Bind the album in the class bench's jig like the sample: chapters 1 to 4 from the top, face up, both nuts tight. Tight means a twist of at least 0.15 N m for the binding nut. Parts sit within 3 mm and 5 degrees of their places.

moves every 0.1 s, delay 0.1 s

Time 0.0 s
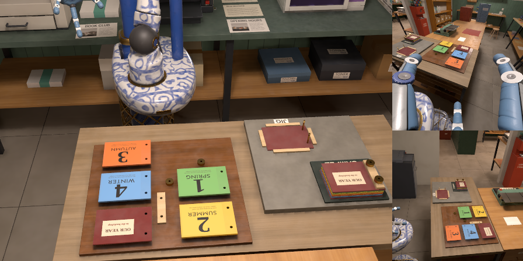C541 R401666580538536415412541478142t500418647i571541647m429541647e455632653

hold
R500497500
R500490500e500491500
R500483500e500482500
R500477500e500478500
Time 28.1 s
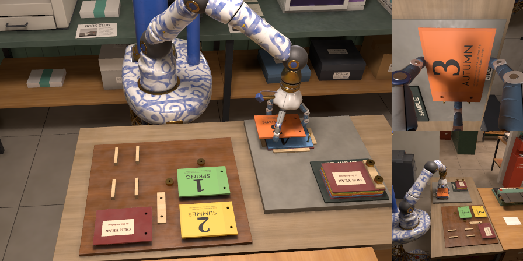C541 R571731519500600500544500590122t500428647i559535647m442535646e502631540

R515501500
R508502500
R502503500500499499500
R500504500
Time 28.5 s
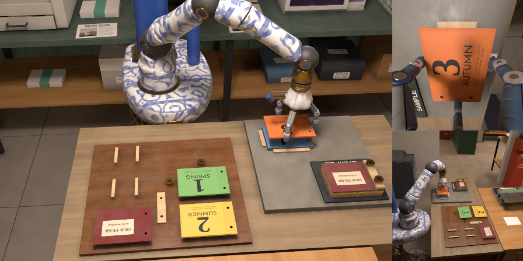C541 R578732519500600500544500590122t500428647i559535647m442535646e507635540

R499505500
R500505500
R500504500
R500502500
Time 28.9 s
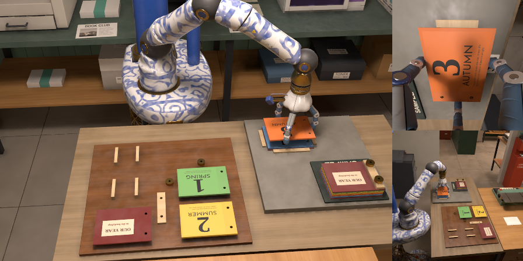C541 R578734519500600500543500590122t500428647i559535647m442535646e507635539

hold
hold
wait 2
R500503500
R500506500
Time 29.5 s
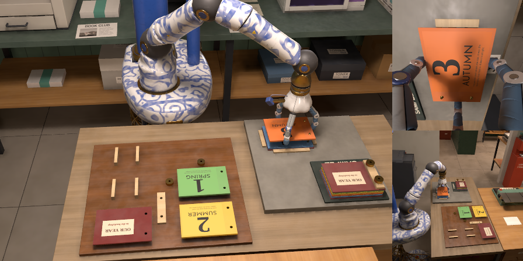C541 R579735519501600500543500590122t500428647i559535647m442535646e507636539

R500508500
R499509500
R500508500
R500507500
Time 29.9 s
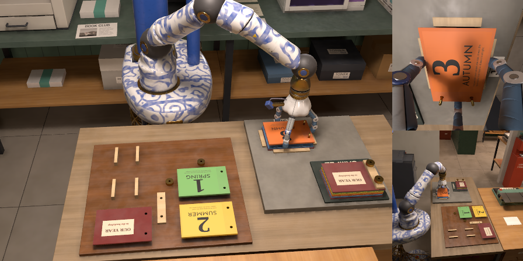C541 R578738519500600500543500590122t500428647i559535647m442535646e508637538

hold
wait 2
R500500501
Rt500508501i492495501m500499500
R500499500t500503500i497498500
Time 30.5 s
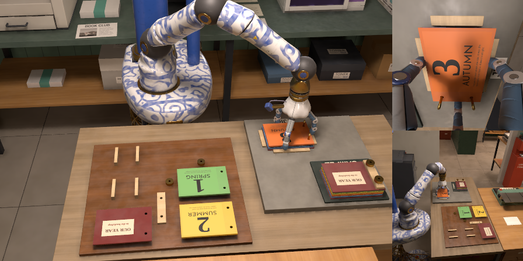C541 R578740519500600500543500590123t500428647i559535647m442535646e509638538

Rt500499500i501500500m501500500
R500497500t500498500i501500500m500500501
R500495500t500498500i502500500m499501500
R499489499t500498500i502501500m498501500
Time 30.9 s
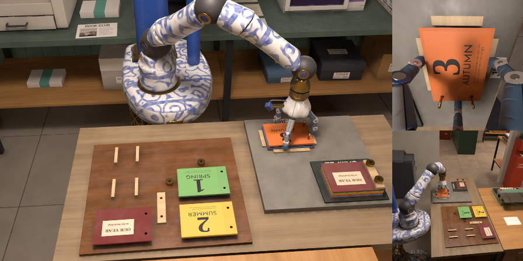C541 R579739519501600500543500590126t500426647i560536647m440536646e509638538

R497482497t500495500i505503500m493504500
R490472490498500497500t500493500i509505500m489505500
R482466480495500494500t500494500i508504500
R472471469492500489500m496501501
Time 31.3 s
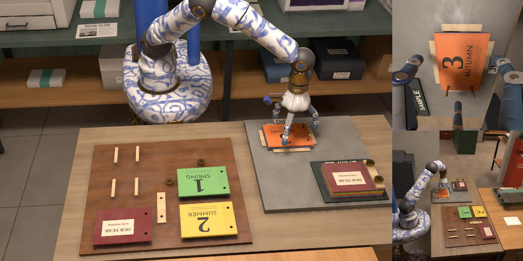C541 R576730516504600498543501590142t500420647i568540646m431541646e505633539

R466479461488500486500
R462483458484500485500
R462485458483501486500
R462487457483501488500
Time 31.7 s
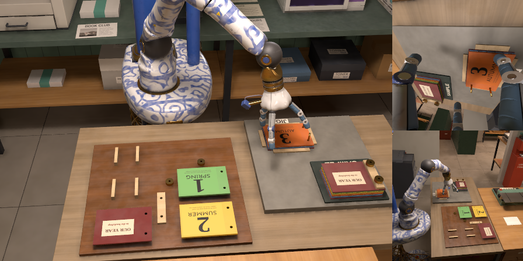C541 R564721501522596481544507590142t500418647i571541646m429541647e487621545

R462489456483501492500
R463493455487501497500
R463497455492502502500
R463502453499502507500
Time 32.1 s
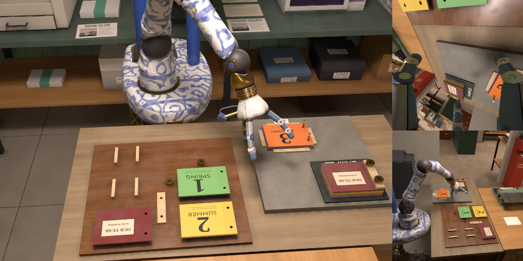C541 R546716478533585459547523585142t500418647i571541646m429541647e477616550

R463506453506502511500
R464509452512501513500
R464512452516501514500
R465514453518501513500
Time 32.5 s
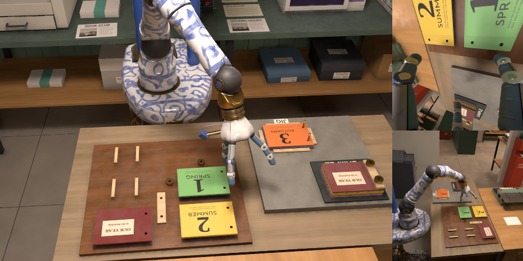C541 R532719460520592466545522587142t500418647i571541646m429541647e472623535

R466515454519501511500
R468514456517500509500
R471513462514500507500
R479512474508500504500
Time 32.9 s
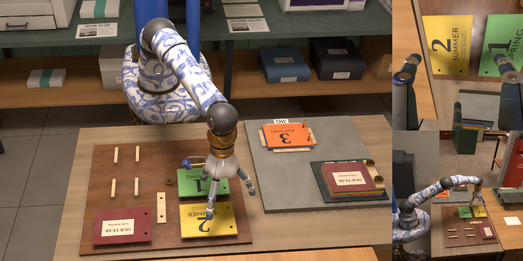C541 R515726438503600496542503591142t500418647i571541646m429541647e474646513

R487510484
R494505492
hold
hold
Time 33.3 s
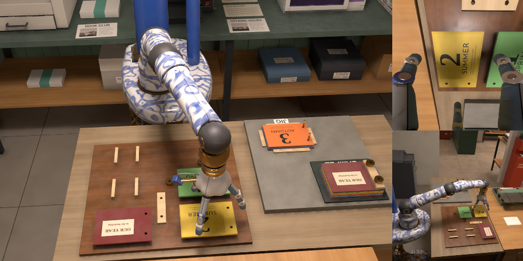C541 R510730432500600501542499591142t500418647i571541647m429541647e477661506

hold
hold
hold
R501508501
R501517501500501500500
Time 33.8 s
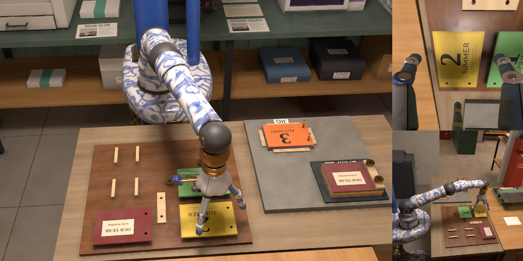C541 R510730432500600500542500591142t500418647i571541647m429541647e477661506

R501521500
R501520500
R500517501
R500511500
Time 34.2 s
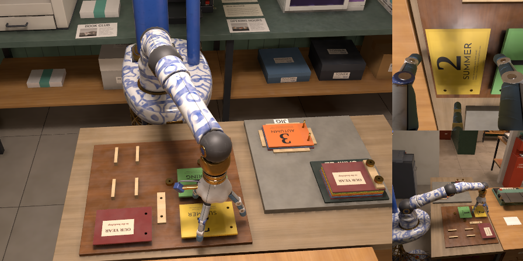C541 R511737432500600500543500590142t500418647i571541647m429541647e477663505

R500505500
hold
hold
Rt500501499i498499499m500500498
R500500500t500503500i492495502
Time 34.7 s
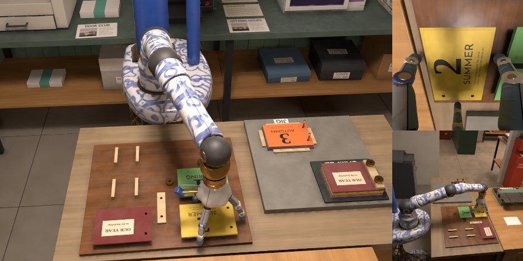C541 R511741432500600500543500590142t500418647i571541647m429541647e477664505

Rt500504501i491495502m501499499
Rt500506501i490494502m505497500
Rt500506501i492495501m506497501
Rt500505501i492495501m506497501
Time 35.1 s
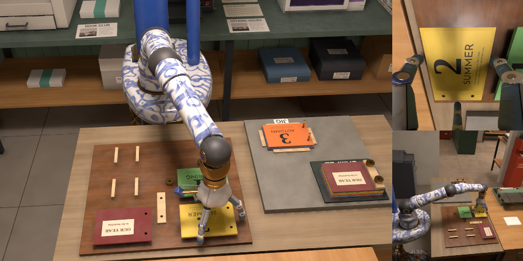C541 R511741432500600500543500590136t500422647i562536648m431539646e477664505

Rt500506501i492495501m506496501
Ri491494500m506496500
Ri491493500m505497500
Rt500507501m506497500
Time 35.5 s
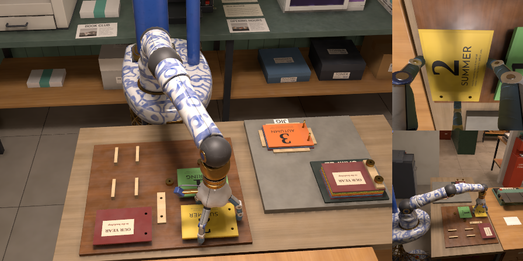C541 R511741432500600500543500590125t500426648i556534648m438535647e477664505

Rt500509501m508497500
Rt500511501m510496500
R500499500t500514502m512495501
R500495500
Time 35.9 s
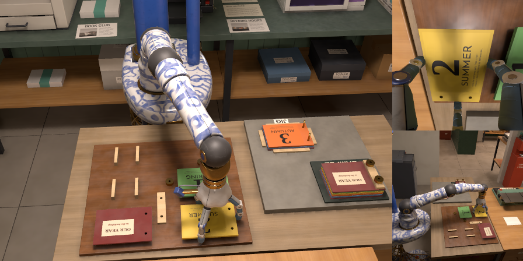C541 R511741432500600500543500590123t500427647i557534647m440535645e477664505

R500489501
R502480505
R505474512
R512478526
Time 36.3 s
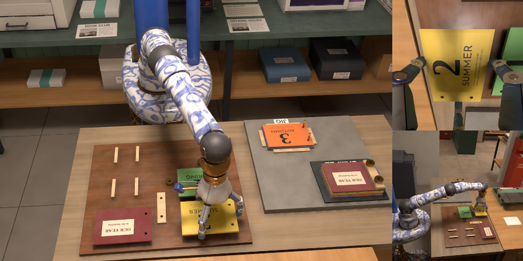C541 R511737433500600500543500590123t500428647i558535647m441536645e477661506

R519486538
R522493545
R522498546
R523500546
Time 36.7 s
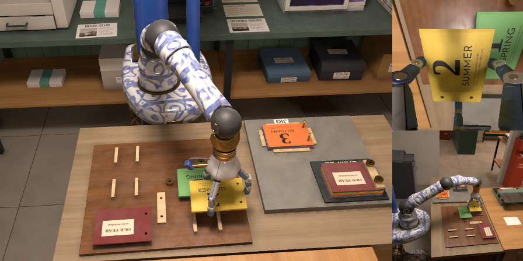C541 R518730448500600500543500590123t500428647i558535647m441536645e475645514

R523500546
R523499546
R522499546
R523499546
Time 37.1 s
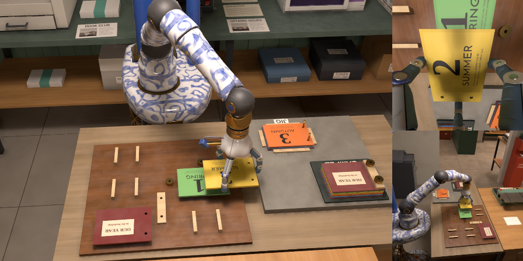C541 R527730466500600500543500590123t500428647i558535647m441536645e477634524

R523499546
R523499546
R523500545
R523500545
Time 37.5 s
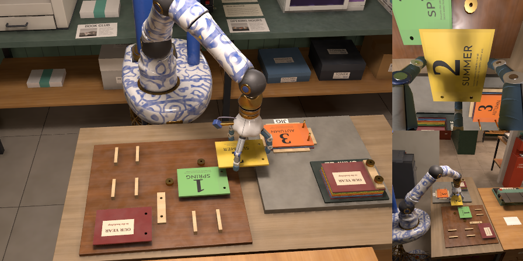C541 R538730489500600500543500590123t500428647i558535647m441536645e481627532

R523499546
R527499543
R532500538
R537500529
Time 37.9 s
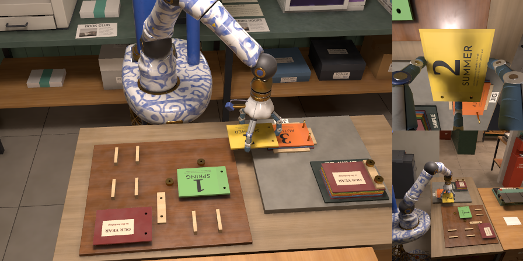C541 R548730509500600500543500590123t500428647i558535647m441536645e486624540

R539499520
R533499511
R523500505
R511500501
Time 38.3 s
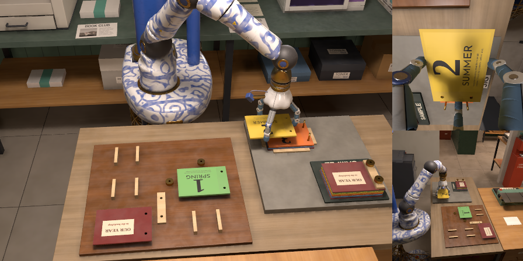C541 R564730519499600500543500590123t500428647i558535647m441536645e496627540

hold
hold
hold
hold
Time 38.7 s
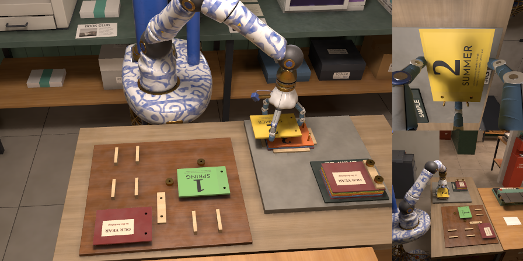C541 R566730519499600500543500590123t500428647i558535647m441536645e498629540

R506500500
R512500500
R519501500499500500500
R523501501499501500500
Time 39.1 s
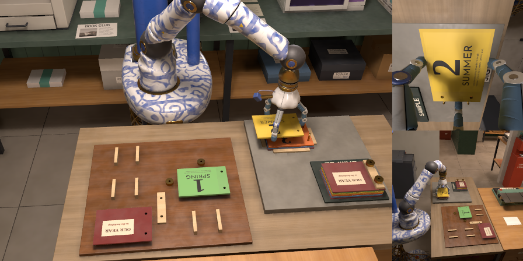C541 R569730519500600500543500590123t500428647i558535647m441536645e500630539

R521500501
R515500501
R508502500
R502503500
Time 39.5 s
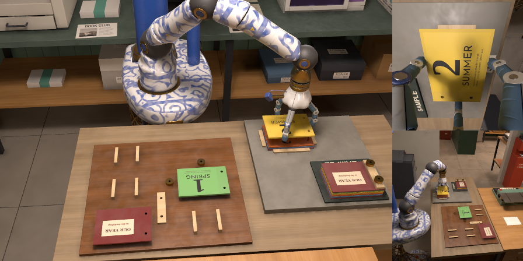C541 R577731519499600500544501590123t500428647i558535647m441536645e506635539

R500505500
R500505500
R500505500
R499504500
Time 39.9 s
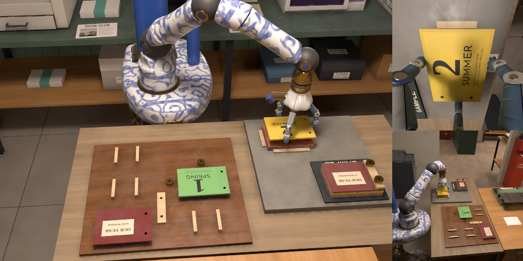C541 R578733519499600500544501590123t500428647i558535647m441536645e507636538

R499502500
hold
hold
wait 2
R500505500
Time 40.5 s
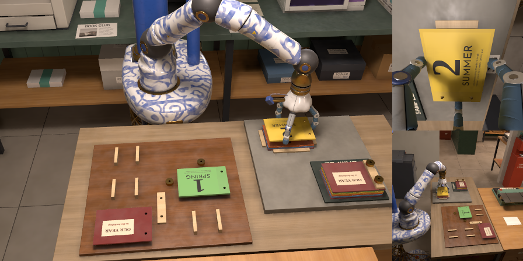C541 R578734519500600500544501590123t500428647i558535647m442536645e507636538

R500510500
R500512500
R500510500
R500506501
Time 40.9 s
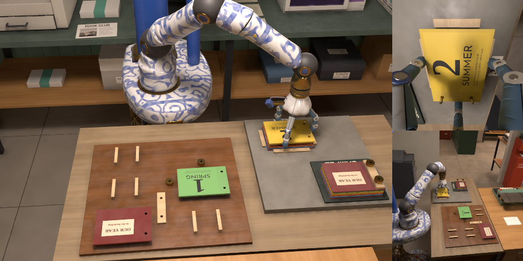C541 R578738519499600500544501590123t500428647i558535647m442536645e508637537

hold
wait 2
R500499500t500506501i495496501m500498501
Rt500499500i500500501m500500501
R500497500i501500500m499500500
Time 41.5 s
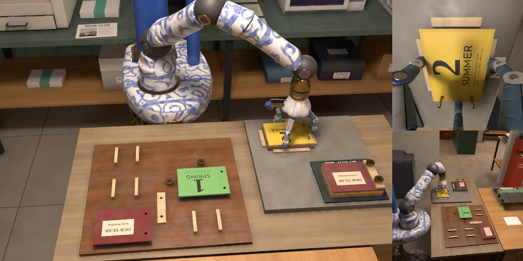C541 R578739519499600499544501590123t500428647i558535647m441537645e509638537

R499495500t500498500i501500500m500501500
R498488499t500498500i502501500m499501500
R496481497t500498500i502501500m498501500
R486473491497500497500t500493500i508504500m491504500
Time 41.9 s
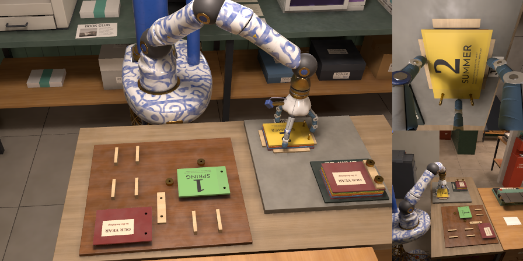C541 R578737519500600500544501590128t500425647i560536647m440538646e507637538

R475468483494500492500t500493500i510504500m489504501
R462471476490500487500m492502501
R454479470487499484500m498500501
R450484468484499484500i501500500
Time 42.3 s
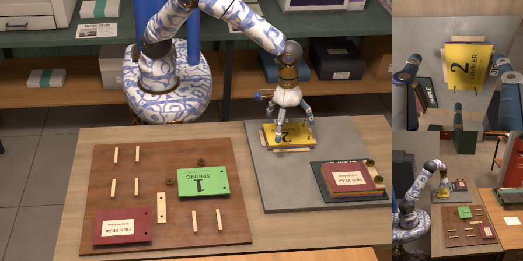C541 R568724512511599491544503590142t500418647i570541647m428542646e493624543

R450486468484500487500m501499500
R450491467487501494500
R450497465493501501500
R451503464501501508500
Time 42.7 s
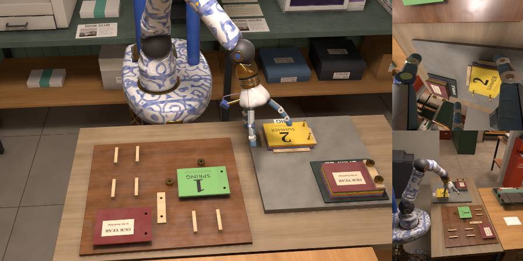C541 R547718497530591470545515588142t500418647i571541647m429541647e475614554

R452508463508501513500
R453513463514501515500
R453515464517501515500
R457515467517500513500
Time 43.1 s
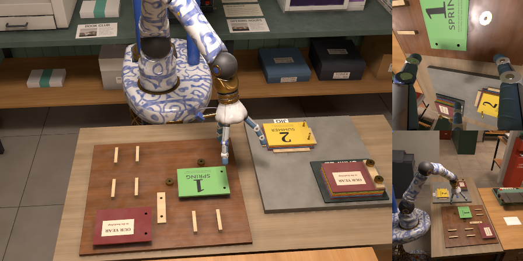C541 R529721482517595475544515589142t500418647i571541647m429541646e469618544

R462514471515500509500
R472513479509500505500
R482511487503500502500
R492506495
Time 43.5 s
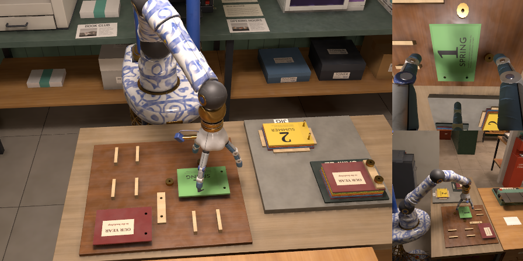C541 R509728468501600500542500591142t500418647i571541647m429541646e466628528

R498502499500500501500
hold
hold
hold
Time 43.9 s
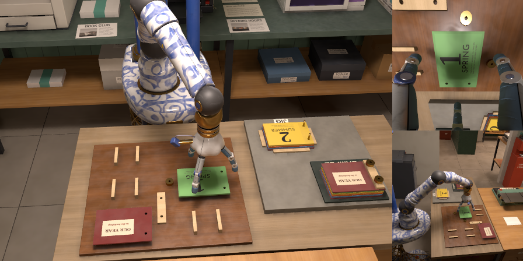C541 R507730467500600500542500591142t500418647i571541647m429541646e465630526

R500509500
R500518501500501500500
R500521501
R500520501499500499500
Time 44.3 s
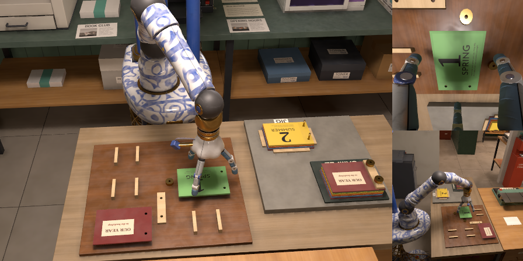C541 R507734467500600500543500590142t500418647i571541647m429541646e466631525

R500516500
R500511500
R500506500
hold
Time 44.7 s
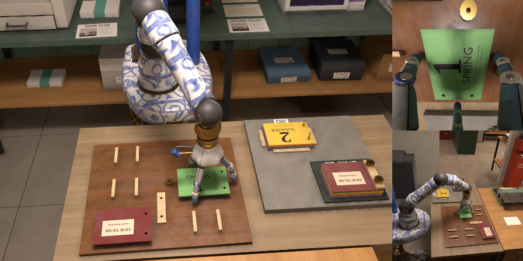C541 R507741467501600500543500590142t500418647i571541647m429541646e466634523

hold
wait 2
Rt500500498i501501498m502499499
Rt500501499i495497501
Rt500503500i493496502m503498500
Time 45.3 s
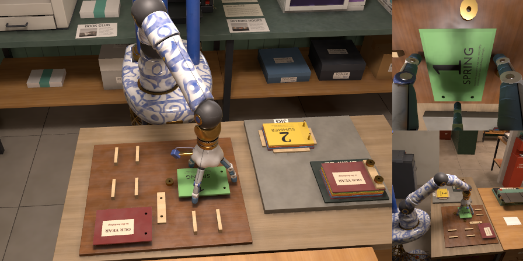C541 R507741467501600500543500590142t500418647i571541647m430540646e466634522

Rt500507502i491495503m506497501
Rt500507502i493496502m506496501
Rt500506501i494497500m506497500
Rt500505501i495497500m505497500
